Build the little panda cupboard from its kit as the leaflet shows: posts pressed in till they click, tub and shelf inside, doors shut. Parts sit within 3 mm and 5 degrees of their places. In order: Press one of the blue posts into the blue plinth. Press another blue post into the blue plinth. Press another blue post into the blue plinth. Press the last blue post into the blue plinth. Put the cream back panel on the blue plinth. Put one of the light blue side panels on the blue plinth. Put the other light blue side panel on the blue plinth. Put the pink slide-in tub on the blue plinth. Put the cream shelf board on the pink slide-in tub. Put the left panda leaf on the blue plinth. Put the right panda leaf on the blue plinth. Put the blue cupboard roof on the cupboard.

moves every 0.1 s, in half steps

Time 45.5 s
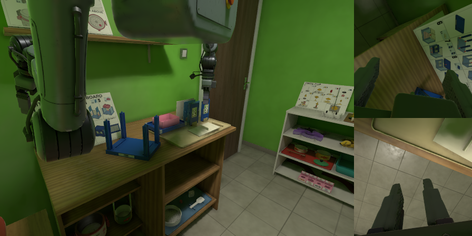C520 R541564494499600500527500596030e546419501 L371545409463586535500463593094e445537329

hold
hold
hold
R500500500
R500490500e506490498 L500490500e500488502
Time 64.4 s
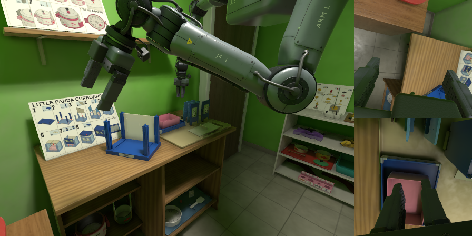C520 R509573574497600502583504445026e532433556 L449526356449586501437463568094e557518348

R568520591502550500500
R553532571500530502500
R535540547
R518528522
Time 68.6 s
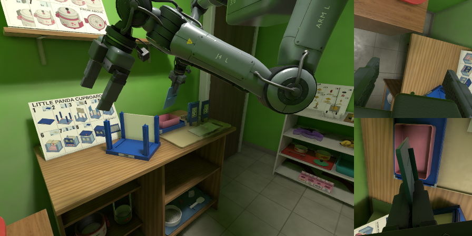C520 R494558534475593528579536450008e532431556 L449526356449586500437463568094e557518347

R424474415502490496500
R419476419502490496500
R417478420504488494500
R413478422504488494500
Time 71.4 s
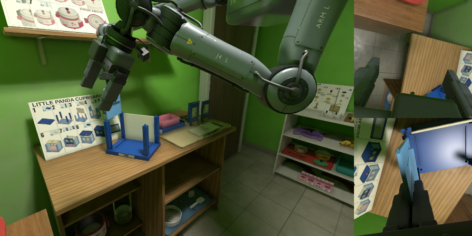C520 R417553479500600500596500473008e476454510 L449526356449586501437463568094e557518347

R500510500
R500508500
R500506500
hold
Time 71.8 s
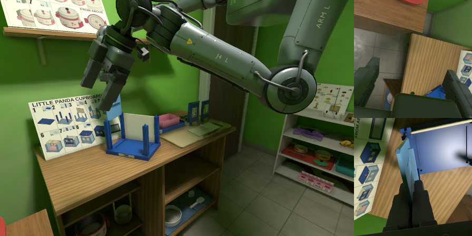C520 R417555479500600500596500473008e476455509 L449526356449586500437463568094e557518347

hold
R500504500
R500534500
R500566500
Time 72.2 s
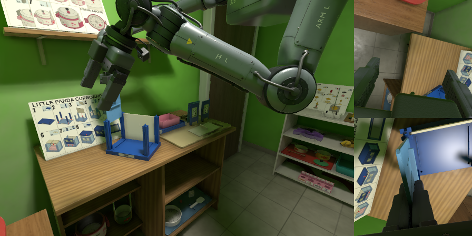C520 R417560480501600500596499473008e476457508 L449526356449586501437463568094e557518347

R502580500
R500580500
R500580500
R500580500
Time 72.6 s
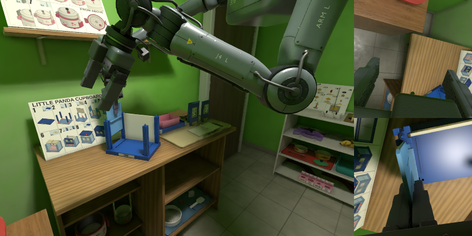C520 R417578480501600500596499473008e475467499 L449526356449586500437463568094e557518347

R500580500
R502578500
R502556500e508542414
R500528500e507524440
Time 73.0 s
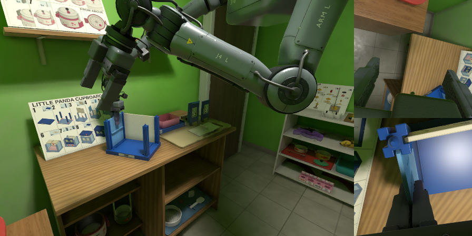C520 R417592479500600500596500473008e477478481 L449526356449586500437463568094e557518347

R496508500e505512470
Re502504492
hold
hold
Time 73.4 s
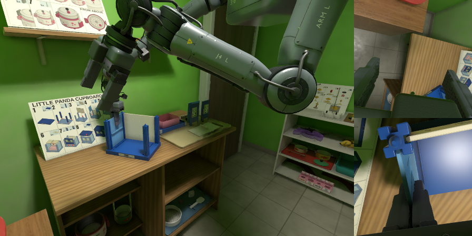C520 R417593480501600500596499473008e477479477 L449526356449586500437463568094e557518347

R500500500
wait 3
R500500500500500500518
hold
hold
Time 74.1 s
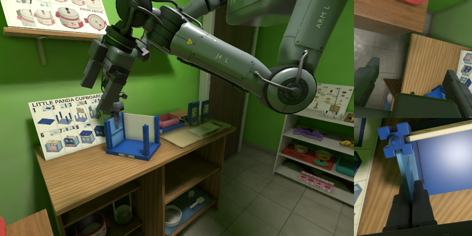C520 R417593480500600500596500473008e477479478 L449526356449586501437463568094e557518347

hold
hold
hold
hold
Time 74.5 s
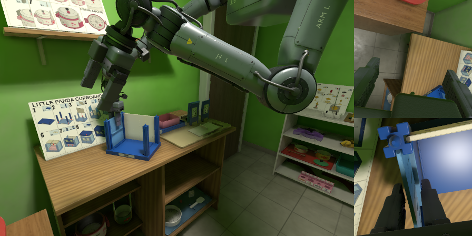C520 R417593480500600500596500473026e477479478 L449526356449586501437463568094e557518347

hold
hold
R498494498500500502500e500500506
R500484500e500498522
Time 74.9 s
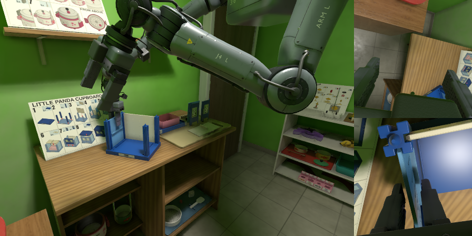C520 R417592479500600500596500473026e477479478 L449526356449586500437463568094e557518347

R502478504500500498500e499492536
R502476502e497488546
R498476498
R500476500
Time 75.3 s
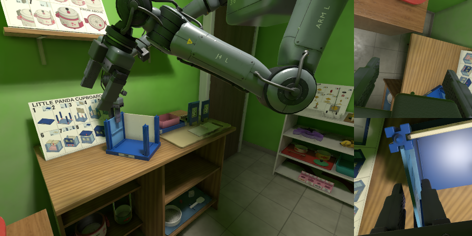C520 R417587480500600500596500473026e477477487 L449526356449586501437463568094e557518347

R502478500
R500480500
R504474502
R520454508
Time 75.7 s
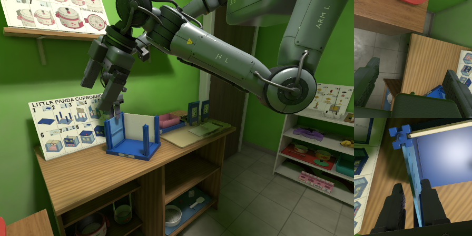C520 R417582479500600500596500473026e478474495 L449526356449586500437463568094e557518347

R538438521500496500500
R565448537498478500500
R591470552496458500500
R605486564496446498500
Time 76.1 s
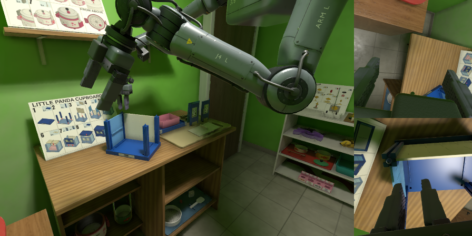C520 R431571487499600499599500489026e487467520 L449526356449586501437463568094e557518348

R605490570496440498500
R601492570496438498500
R601496574494436498500
R595496574494436498500
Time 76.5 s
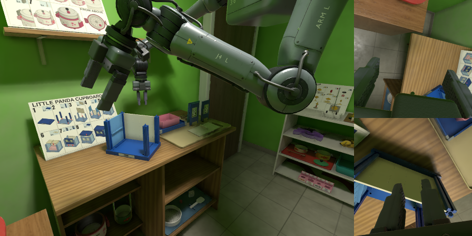C520 R453569503501600497593500536026e503459540 L449526356449586501437463568094e557518348

R591496576496438496500
R585498574496438496500
R583500574496436498500
R581500575496436496500
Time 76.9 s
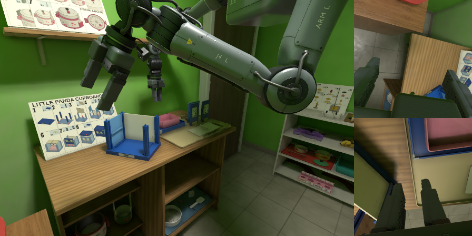C520 R473568520505600496565500576026e517449550 L449526356449586501437463568094e557518348

R579500579498436496500
R577500581498436496500
R578502583498436496500
R574504583498438496500
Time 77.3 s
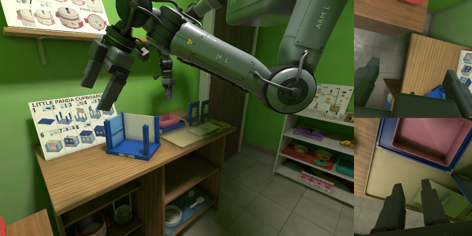C520 R491569538510599498521500598026e527441554 L449526356449586501437463568094e557518348

R574504587500436496500
R574504593500436496500
R574506597500438496500
R572508599502438496500
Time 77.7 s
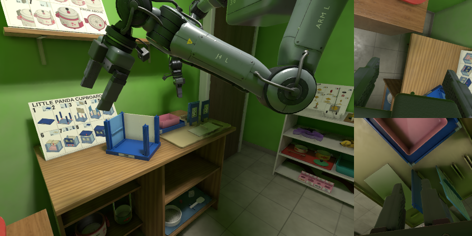C520 R508570558513599503473500596026e533434556 L449526356449586501437463568094e557518348

R570512603502440496500
R566518605502446496500
R560524603502452498500
R543538579502470500500
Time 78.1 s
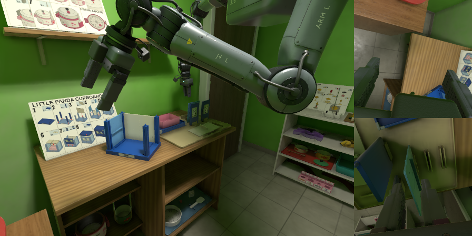C520 R522574582513599510435500576026e534435556 L449526356449586501437463568094e557518347

R525548550
R512536522500498500500
hold
hold
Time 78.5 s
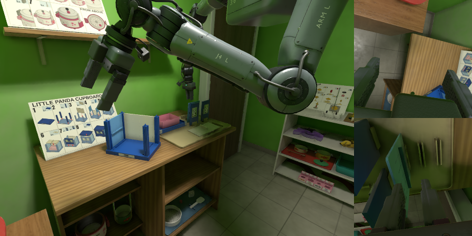C520 R526581589512599511432500573026e531442555 L449526356449586500437463568094e557518347

hold
R524506500502502500500
R548512501502504502500
R546524499
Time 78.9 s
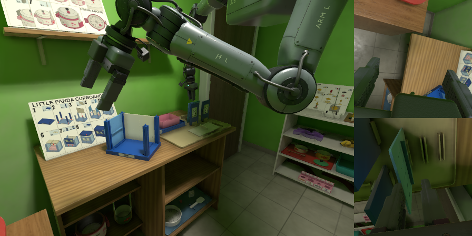C520 R530582589512598512432499574026e532442555 L449526356449586501437463568094e557518347

R528536499
R512544498
R504546500
R500548500
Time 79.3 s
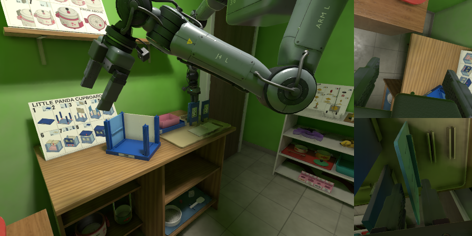C520 R535591589512599512433499574026e530451554 L449526356449586501437463568094e557518347

R498546500e486550484
R500528500e488532488
hold
hold
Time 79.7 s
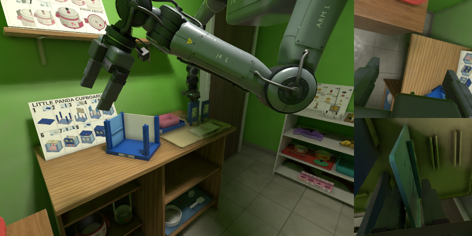C520 R535598589512599512433499574026e528458551 L449526356449586500437463568094e557517347

R500500500500500500474
hold
hold
hold
hold
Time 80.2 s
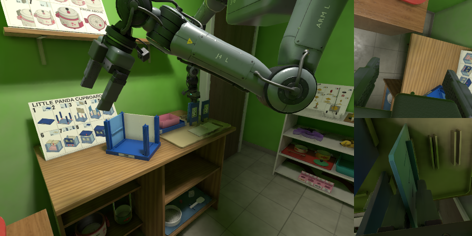C520 R535598589512599512433499574009e528458551 L449526356449586501437463568094e557517348

hold
hold
hold
R502470498
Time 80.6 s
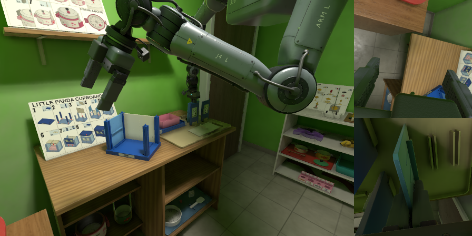C520 R535597589511599512433498574008e528458551 L449526356449586500437463568094e557517348

R502438498
R498410494500498498500
R488394480500494500500
R477392462498490500500
